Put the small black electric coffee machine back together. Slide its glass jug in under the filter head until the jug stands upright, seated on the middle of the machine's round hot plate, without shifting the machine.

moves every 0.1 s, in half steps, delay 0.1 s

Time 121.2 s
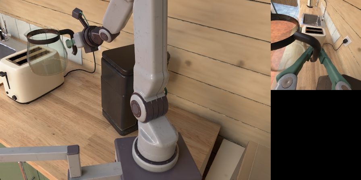C536 R450592443435547560570506572009

R502496499499498503500
hold
hold
hold
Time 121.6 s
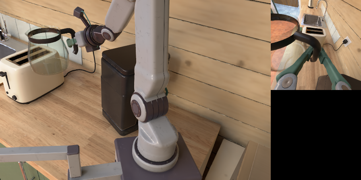C536 R451591443434546559569506573009

R499488498497498503500
R499476498498496505500
R506468498500496504500
R514466497500494504500
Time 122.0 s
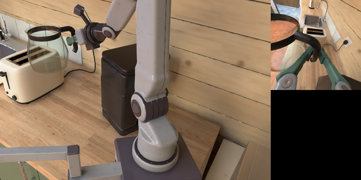C536 R450589443432546557567507574009

R526468495500492506500
R541472491501490508500
R560480489500488506500
R572488488499488503500
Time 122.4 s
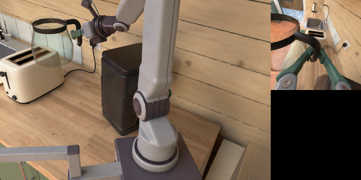C536 R456582442427543553562509578008

R584490484498486501500
R593492481498484501500
R599490480498484501500
R599488480498482501500
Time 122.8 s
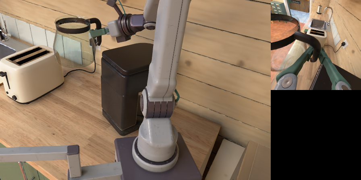C536 R474580439421542545553509584008

R599488480498482501500
R599488480500484500500
R600492482500484500500
R601496484498486501500
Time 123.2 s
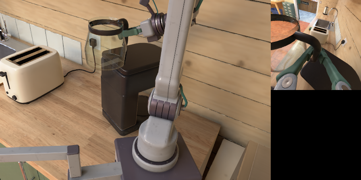C536 R497577434416542534541509591008

R601502486498486501500
R600512487500486500500
R597526490500484500500
R593538491498484501500
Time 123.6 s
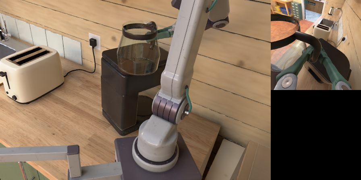C536 R519578431413542524531509595008

R583556493499482503500
R569574496499480503500
R551588498500482500500
R536596500500486500500
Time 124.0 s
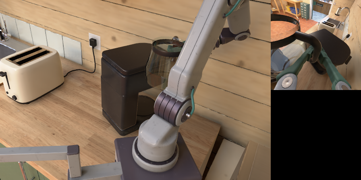C536 R537590429410541512517510598008

R523600500498488501500
R515602501497492499500
R505602502497496499500
R501602504
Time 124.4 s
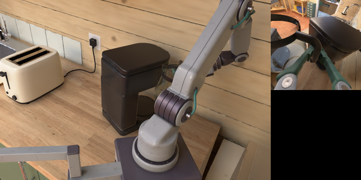C536 R543612429409541504508509599008

R498602507
R495602510497504499500
R496600518497510499500
R500594528497516499500
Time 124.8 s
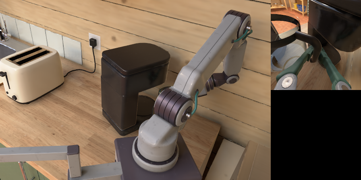C536 R542635430409541504508509599008

R506574540497520499500
R511552547497522499500
R511528543497520499500
R508512533498516501500
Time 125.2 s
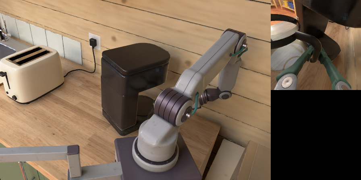C536 R543653440411542518524509597008

R506502521498510501500
R502500510498506501500
R500498504
hold
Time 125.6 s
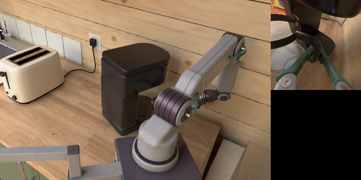C536 R544654444412542524530509595008

hold
hold
R504500511499506503500
R508500527501512504500
R509500541504520505500
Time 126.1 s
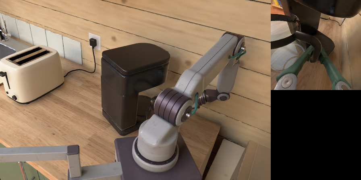C536 R544654445413541526532509594008

R507500555502528506500
R499500566500530504500
R486498573498530501500
R477498570500528500500
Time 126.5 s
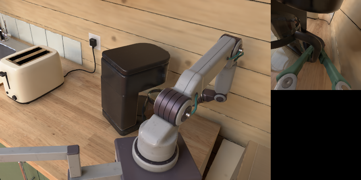C536 R545654457418538543549508587008

R472498562500522500500
R472498551498516501500
R475500543499512503500
R479504535499510503500
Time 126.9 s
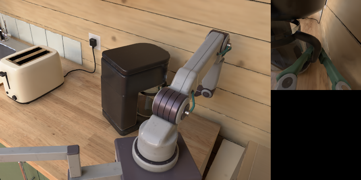C536 R539654470427539556563507577008

R484510527498508501500
R493510515
R498508505499502503500
R500504500
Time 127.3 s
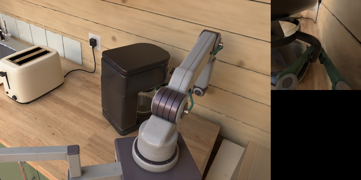C536 R536656476430539560567507574008

hold
R499502498
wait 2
R497498499
R497494497
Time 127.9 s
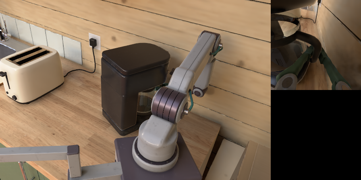C536 R536656477430538561568508573008

R494494496
R494498496
R497502499
R500504500
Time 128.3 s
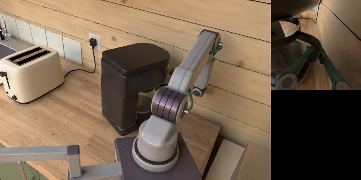C536 R535656476430539561568507573008

R500502500
hold
hold
R500502500502500499525
hold
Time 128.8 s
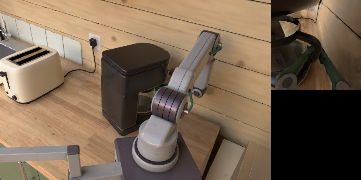C536 R535656476430538561568508573008

hold
hold
hold
hold
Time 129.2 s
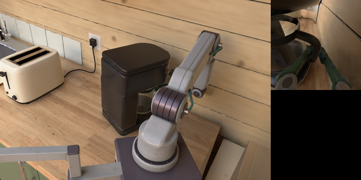C536 R535657476430538561568507573021

hold
hold
R505494492
R516486481
R531474467
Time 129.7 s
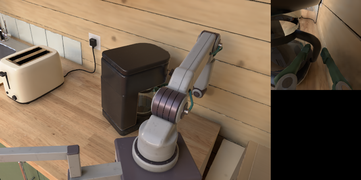C536 R535656475430538561568507573033

R544462456
R552456451
R559454451
R556456456
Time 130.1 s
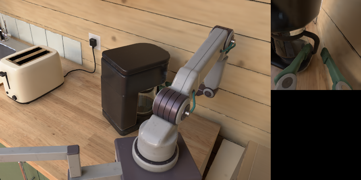C536 R544649466431538561568507573033

R549462465
R532474477
R514488491
hold
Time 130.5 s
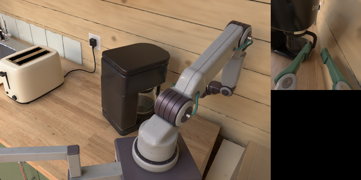C536 R555641459430538561568507573033

hold
hold
hold
hold
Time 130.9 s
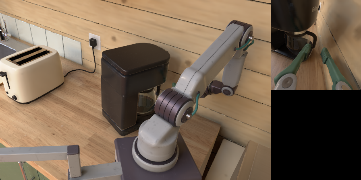C536 R555640459430538561568507573033

hold
hold
hold
hold
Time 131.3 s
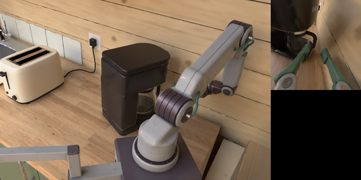C536 R555640459430538561568507573033

done
